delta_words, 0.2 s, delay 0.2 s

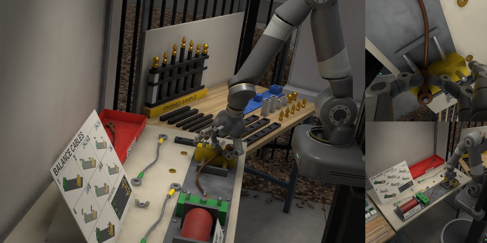R 251 845 1833, -8 97 21, -74 -20 64, 5, tips 0 -17 158, 30 99 174, 0 11 160, -30 99 175. Camera 1751, 5 38 93, 99 -13 0

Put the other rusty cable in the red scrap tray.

R up 24 tipaway 0 close 5t500512493i500496502m500480487r500497502
